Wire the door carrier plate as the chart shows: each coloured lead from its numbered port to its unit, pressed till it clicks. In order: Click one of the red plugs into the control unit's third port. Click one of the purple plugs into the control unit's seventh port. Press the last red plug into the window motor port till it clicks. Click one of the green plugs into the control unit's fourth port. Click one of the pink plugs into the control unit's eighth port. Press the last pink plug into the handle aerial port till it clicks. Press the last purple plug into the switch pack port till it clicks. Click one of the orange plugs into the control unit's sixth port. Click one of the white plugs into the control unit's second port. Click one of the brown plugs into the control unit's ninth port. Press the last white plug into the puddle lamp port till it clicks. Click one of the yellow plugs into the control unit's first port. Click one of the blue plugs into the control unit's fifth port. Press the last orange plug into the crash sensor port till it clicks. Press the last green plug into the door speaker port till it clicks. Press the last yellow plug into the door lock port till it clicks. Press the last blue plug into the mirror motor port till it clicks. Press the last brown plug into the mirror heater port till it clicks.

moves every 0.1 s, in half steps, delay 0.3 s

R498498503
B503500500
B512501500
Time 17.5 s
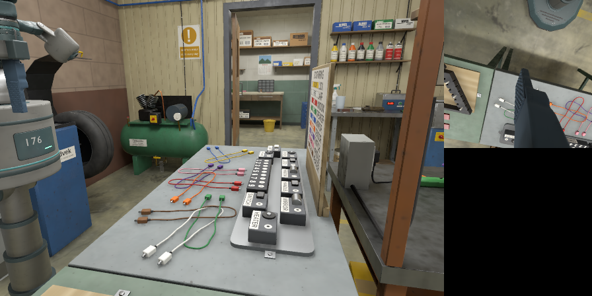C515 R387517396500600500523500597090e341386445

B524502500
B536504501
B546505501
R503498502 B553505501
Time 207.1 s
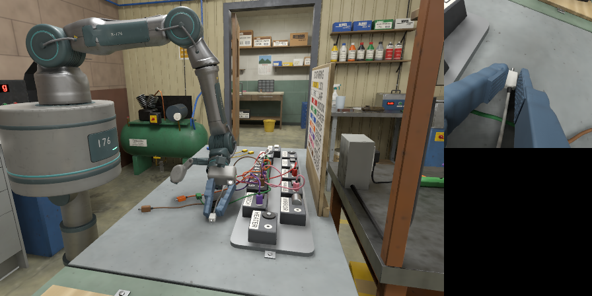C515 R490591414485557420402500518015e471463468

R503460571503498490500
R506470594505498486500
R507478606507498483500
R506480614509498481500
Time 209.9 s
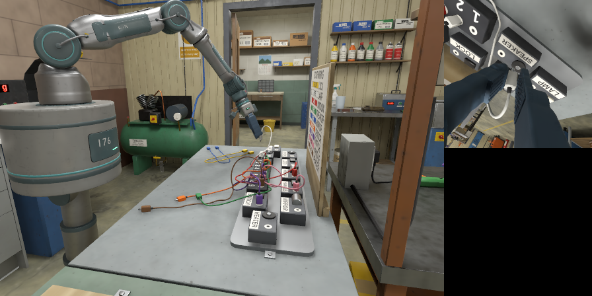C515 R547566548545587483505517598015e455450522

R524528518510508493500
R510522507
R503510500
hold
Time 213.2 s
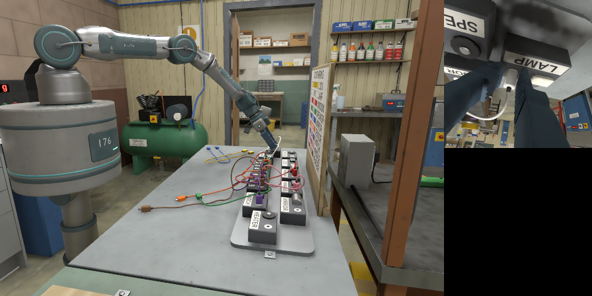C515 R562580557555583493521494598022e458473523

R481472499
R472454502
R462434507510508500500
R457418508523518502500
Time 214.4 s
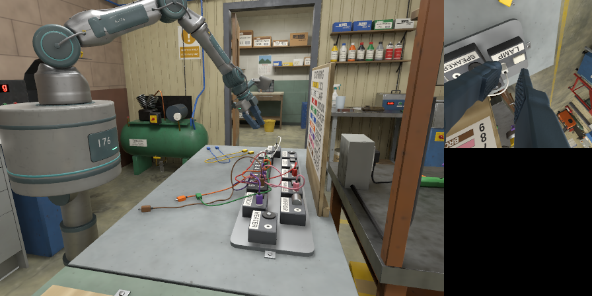C515 R544553563552583522567445550026e451433517

R452520512556562526500
R456532513554560524500
R460552511553558522500
R464572508550556519500
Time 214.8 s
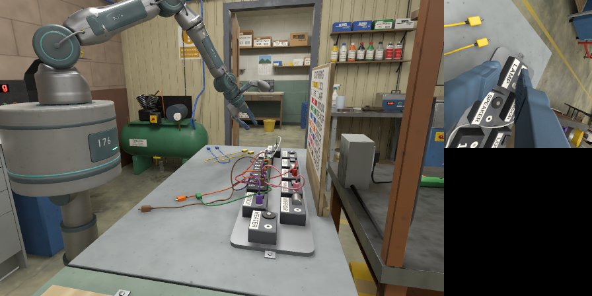C515 R536556565555576535583446487026e450431516

R472580507543548516500
R483580510531536512500
R494566508519522509500
R499544504508510503500
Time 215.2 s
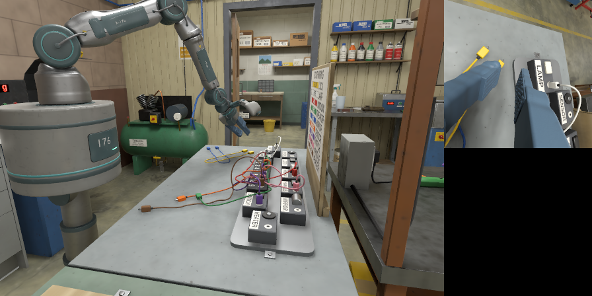C515 R529570568559570539574472438026e452441521

R502520501503502500500
hold
hold
hold
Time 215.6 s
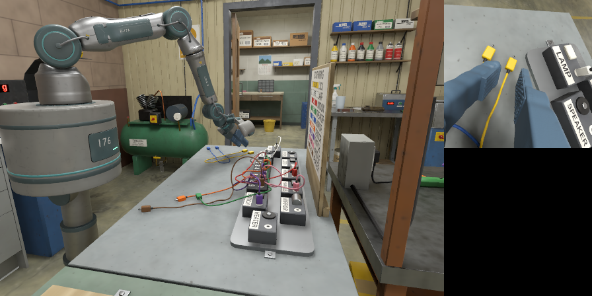C515 R529581570561569539568481429026e454451523

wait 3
R497496500
hold
hold
R498496499
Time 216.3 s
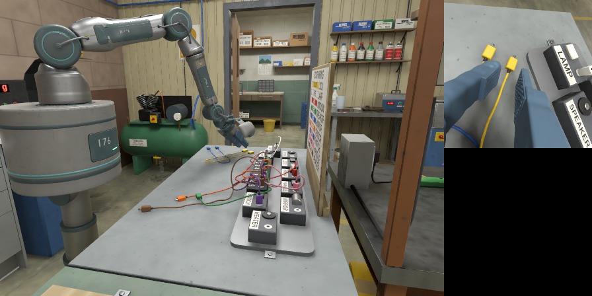C515 R529581570561569539568481429026e454451523

hold
R500496500
R507504508504504498500
R517514517507508498500
R524522525510510497500
R527522524510510497500
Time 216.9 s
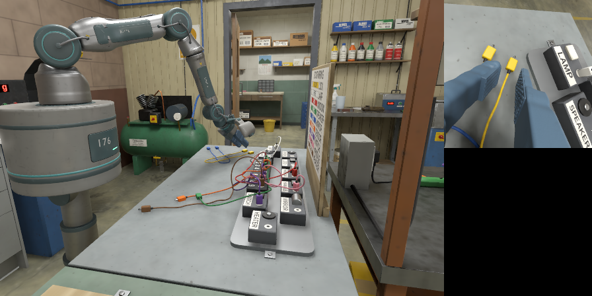C515 R530581570561569539568481429026e454452524

R519522514507508498500
R512516504
R506510499
R504508498
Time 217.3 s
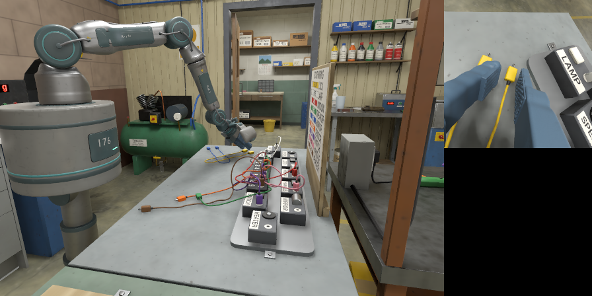C515 R535586575565565539562484423026e455461526

R503506500
R503504500
R501504498
R501504498
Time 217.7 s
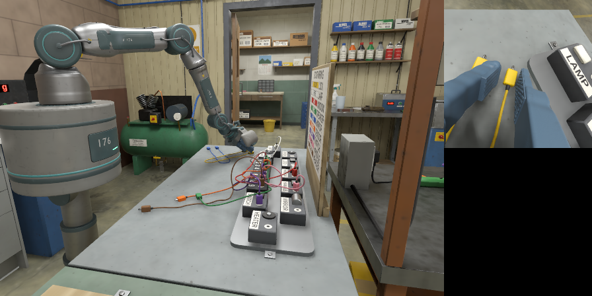C515 R537589575565565539561484423026e455464526

R501504498
R501504498
R501502498
hold
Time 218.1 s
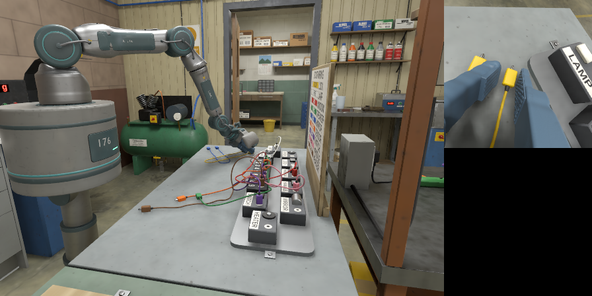C515 R538591576565565539561484423026e455466526

hold
R501502498498500499474
hold
hold
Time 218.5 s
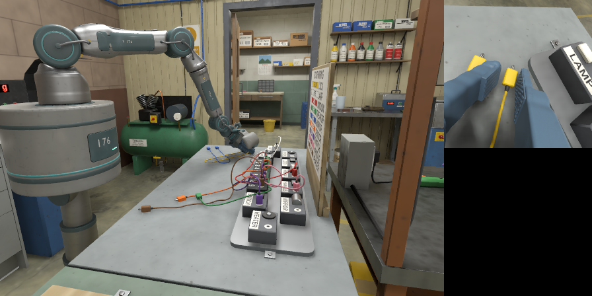C515 R538591576565565539562485423025e456467526

hold
hold
hold
hold
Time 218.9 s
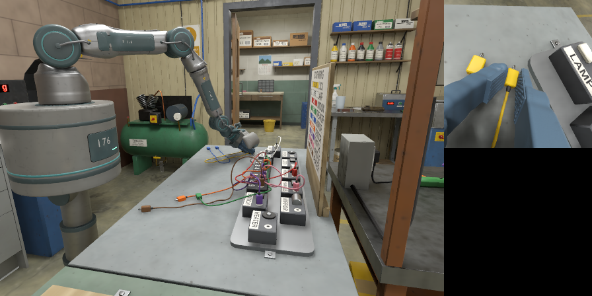C515 R538591576565565539562484423015e456467526

hold
R497488498
R493476492499498502500
R482458477491494506500
R469448458480488510500
R454448434468480516500
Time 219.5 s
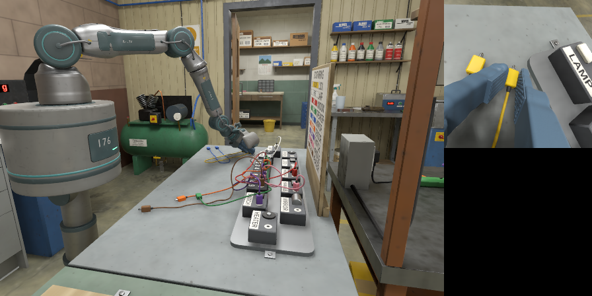C515 R538590575565565539562484423015e456464526

R442456416459472522500
R435462403457466521500
R434464397456464520500
R441466398448460524500
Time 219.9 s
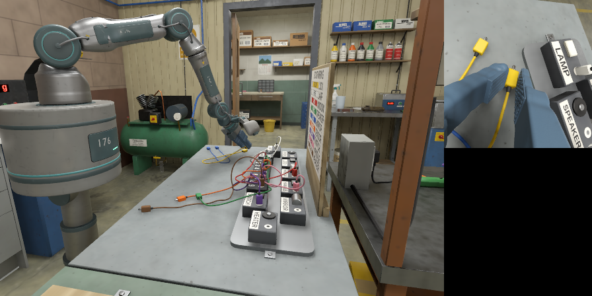C515 R529580563553579532574476437015e455446520

R456466401438458527500
R489464410434452523500
R527464418431448517500
R563466427425448512500
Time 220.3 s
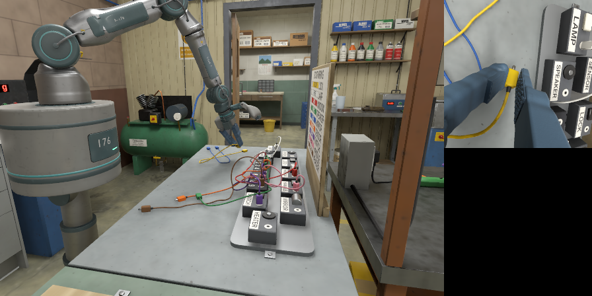C515 R517574542532594513592473471015e452432513

R588472433420450508500
R599480439420456504500
R595494441427466501500
R575510448442478498500
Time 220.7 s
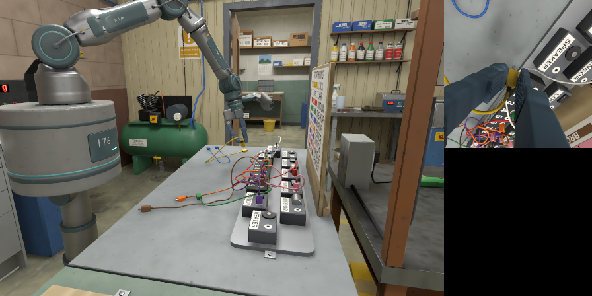C515 R529567527524593473596481520015e454438515

R551524458461488496500
R524526473478494496500
R509522484
R499510494
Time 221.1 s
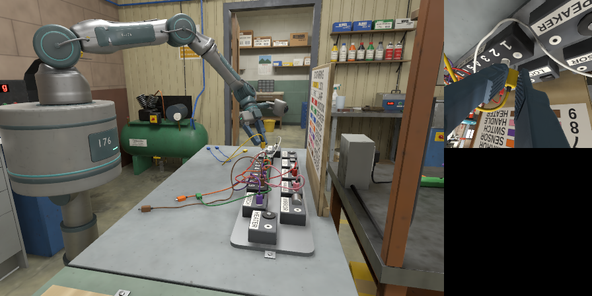C515 R545570516529576442591496541015e459462519

hold
R497496498
hold
hold
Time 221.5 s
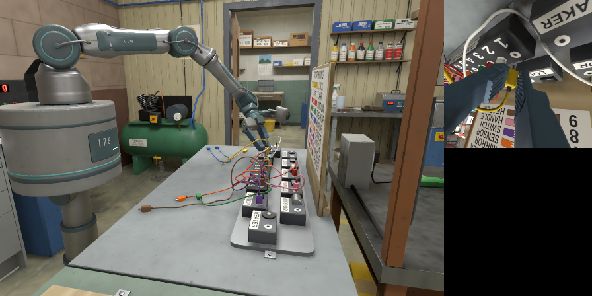C515 R547573515531574440590497542015e459467519

hold
R495506496500498500500
R496514495
R496518495
R498516496501500498500
R495516496
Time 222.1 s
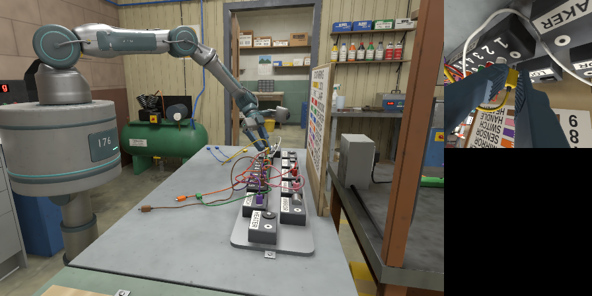C515 R546574514531574440590497543015e460468519

R495516496
R495516496
R496520495
R495524494
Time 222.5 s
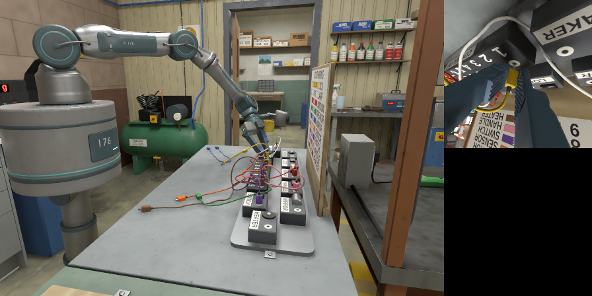C515 R546578514532574440590496543015e460471519

R496526492
R496520492
hold
R495506494
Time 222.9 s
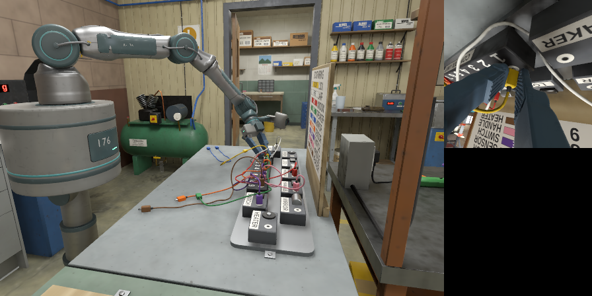C515 R546580514532573440590496543015e460474519

R495496496
R495494496
hold
hold
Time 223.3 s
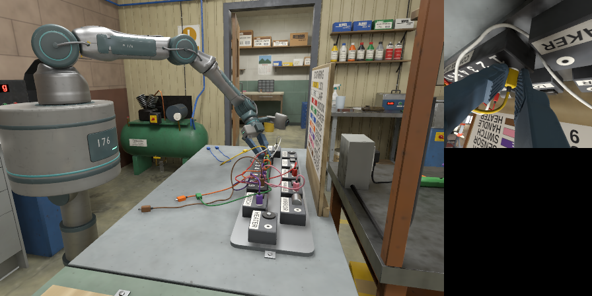C515 R547580514532573440590496543015e460473519

R495494496498500499510
R497494498498500499506
hold
hold
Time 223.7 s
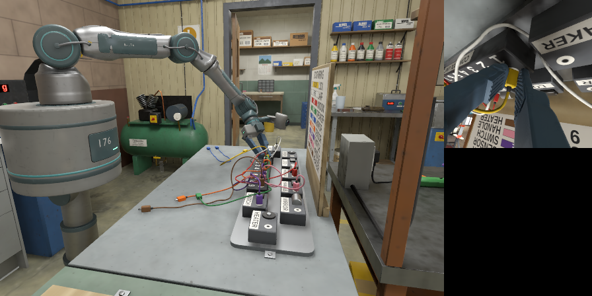C515 R547580514532574440590496543015e460472519

R493492500
R492486504
R487472515502500501500
R480454530503500502500
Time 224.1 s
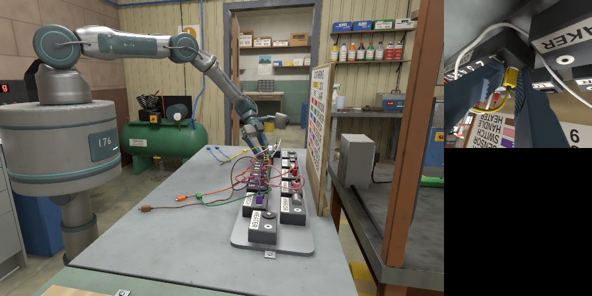C515 R547580514532573440590496543021e460472519

R471434543509502509500
R460416552519506519500
R449410559534508528503
R437414570549506538500
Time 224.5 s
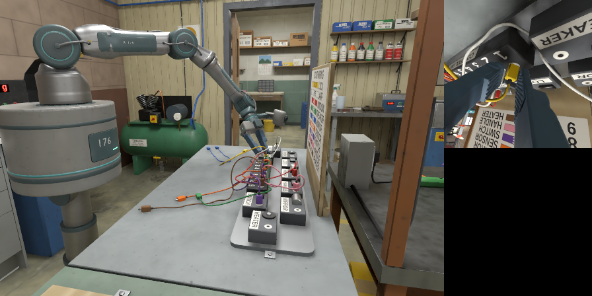C515 R544574519531575441590496543021e458463522

R423434582561504545500
R412460597569500548500
R405484606575498547500
R400500613579498545500
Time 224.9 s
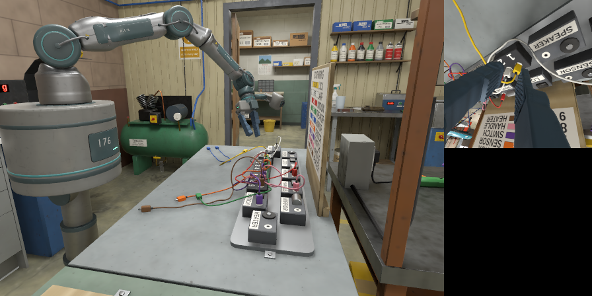C515 R532557532511592463591505540024e455443518

R401510611581502539500
R407520608580508533500
R413530600574514527500
R419542594566518521500
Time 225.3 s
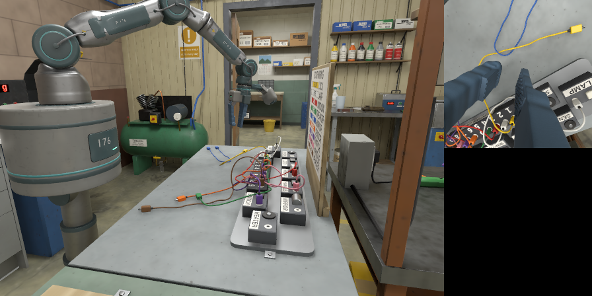C515 R513555555480597514588511546024e455437513

R428554586555522516500
R433568578546524511500
R444574566535522506500
R457574555523518502500
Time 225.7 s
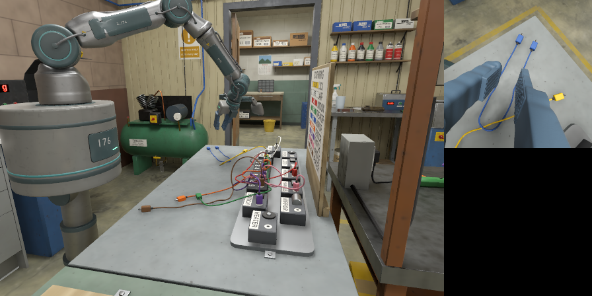C515 R495562576469575559591505542024e458445513

R471560540514512501500
R481542526
R492522511
R495508504501502498500
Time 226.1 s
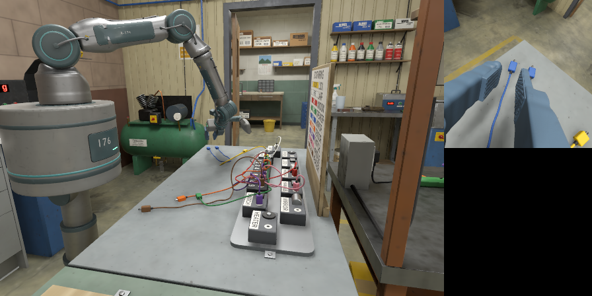C515 R485577590476559577596501530024e458459519

hold
hold
hold
R495506514
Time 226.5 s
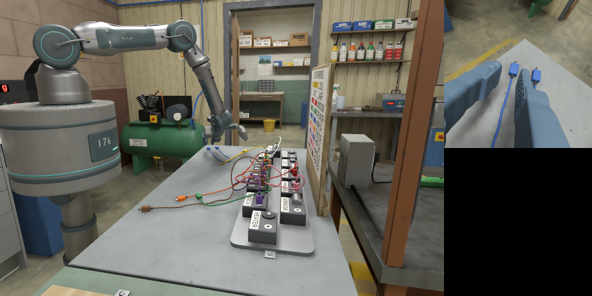C515 R484582593477557579596500528024e458462520

R493516530
R491524540
R491522540500500500500
R490520530
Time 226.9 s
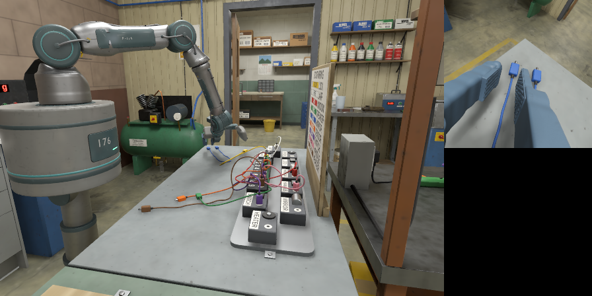C515 R483583595477557579596500528024e457464522

R495516516500500500500
R497512508
R498506503
R496506502
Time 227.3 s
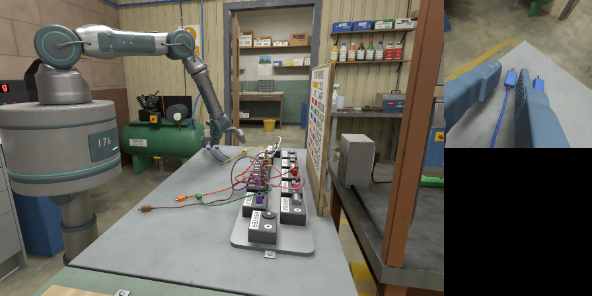C515 R482589602477558578596500528024e456470526

R498504503
R499502502
hold
hold
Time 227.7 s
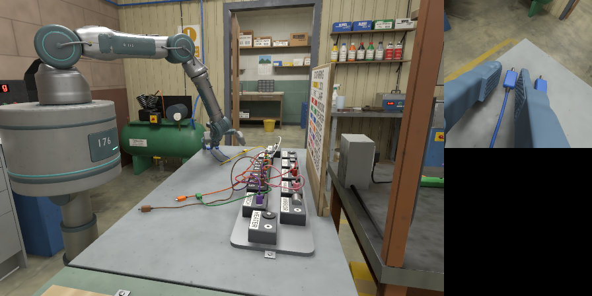C515 R482591603477557578596500528024e456472527

R499502502500500500476
hold
hold
hold
hold
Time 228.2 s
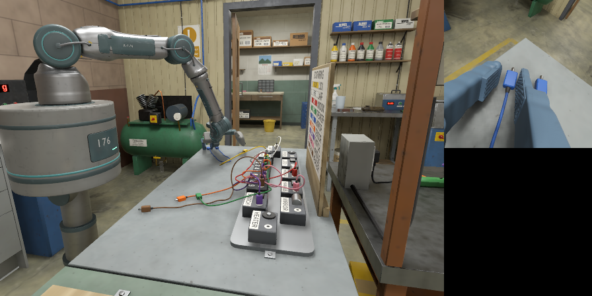C515 R482591603477557578596501528024e456473527

hold
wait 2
R498490499
R498478493
R495462476497500498500
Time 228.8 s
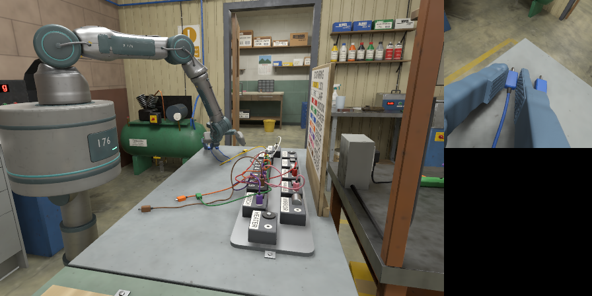C515 R482591603477557578596501528015e456473527

R491456451491500496500
R487460426484498495500
R482472405479496495500
R480480391476496492500
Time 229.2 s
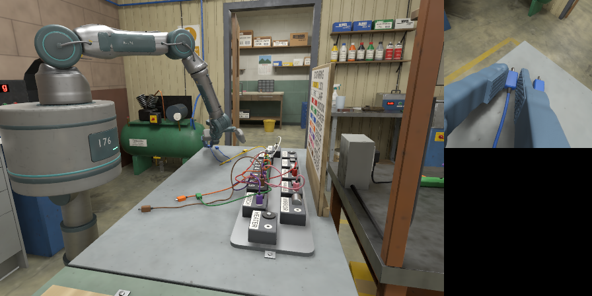C515 R482585599478560577596500527015e456463525

R478484385475494490500
R477486382475494490500
R477486382475494490500
R477486382475492490500
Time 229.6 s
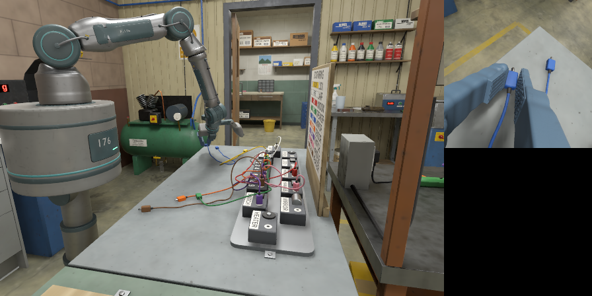C515 R478581578481572566596498529015e456447517

R478486380475492490500
R478486380476492492500
R477486382476492492500
R477486382477492491500
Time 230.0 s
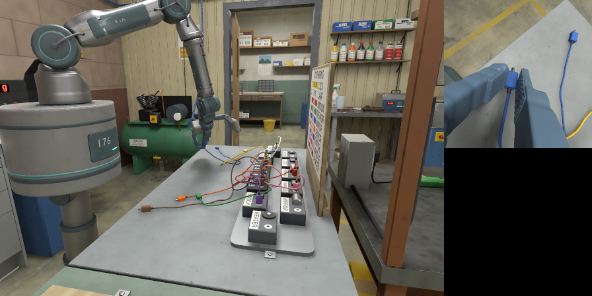C515 R474578553485584553594496534015e456435508

R480484381478492489500
R495484388476488485500
R518482397474484478500
R554478413472474470500
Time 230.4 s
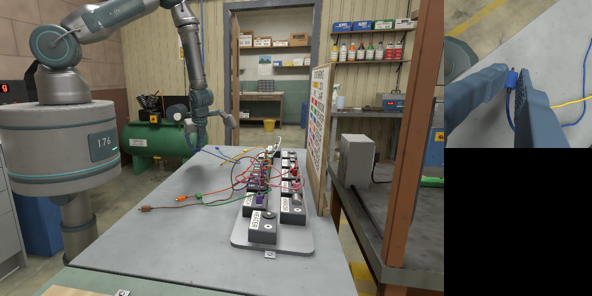C515 R470575529489591539592495540015e454425497

R585474424471466462500
R610472437473464458500
R624470442476464458500
R627474441469462455500
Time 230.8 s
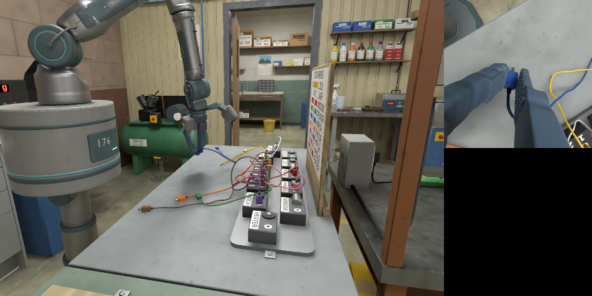C515 R480571510503598521581486557015e451418491

R628478440457462451500
R624482442454468454500
R618490443459474461500
R612498445466478468500
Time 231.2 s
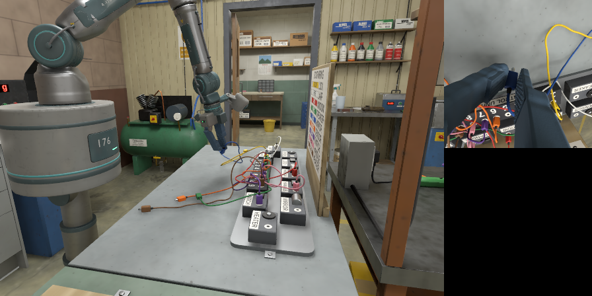C515 R506567498530595503556480580015e452417489

R601508450471480472500
R578518458479486477500
R551526468486492485500
R527526480494496491500
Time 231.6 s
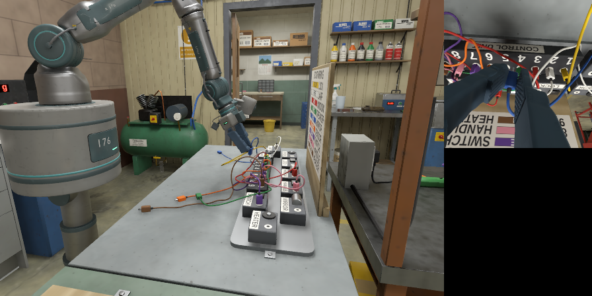C515 R530567486551585487538491592015e457426488

R510522490
R499512494
hold
hold
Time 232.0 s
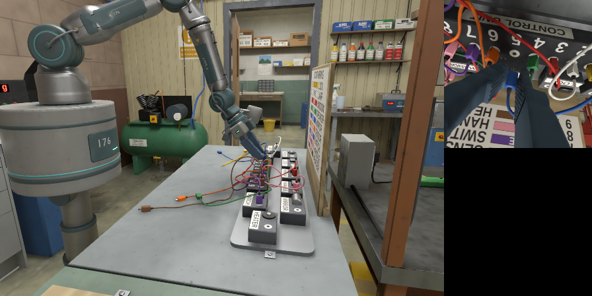C515 R537572482558580484533494594015e462434487

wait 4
R498498499
hold
hold
R497498498
hold
R495506496498500499500
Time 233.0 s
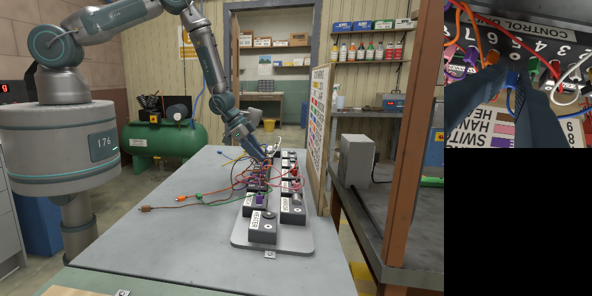C515 R537573482558580484533494594015e462435487

R495516496
R497520498
R497518498
R497516498
R497514498
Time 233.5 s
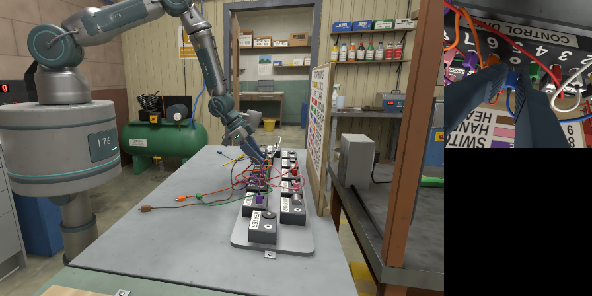C515 R537576481558580484533495594015e463437487

R497516498
R496522495
R498524496
R499526494
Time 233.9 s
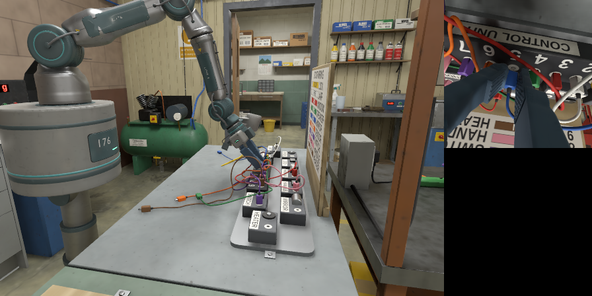C515 R537579482559579484533495594015e464440487

R499520494
R499518494
R498508496
R498498496
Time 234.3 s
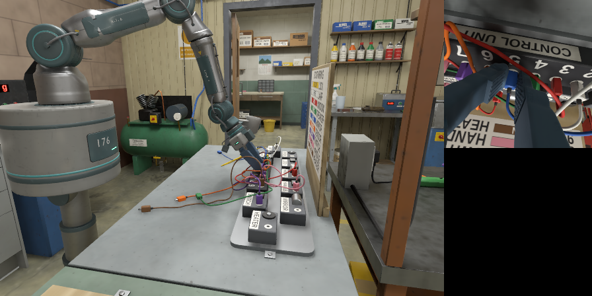C515 R537581482559579484533495594015e465442487

R498496496
hold
hold
R496496499
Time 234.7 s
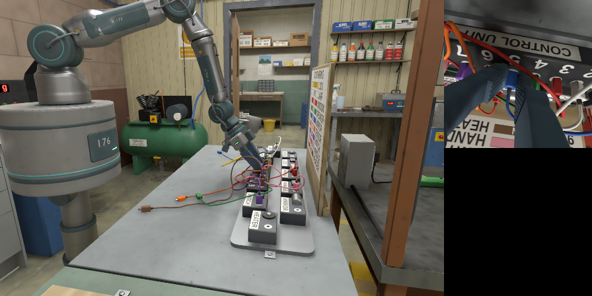C515 R537581482558580484533495594015e464441487

hold
hold
hold
R497496498500500500510
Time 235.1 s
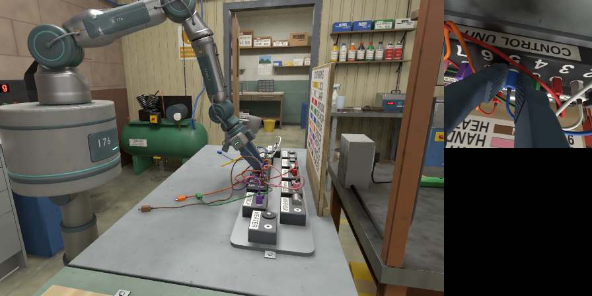C515 R537581482558580484533495594015e464441487

R497496498500500500504
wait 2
R495494496
R494488498
R486478499
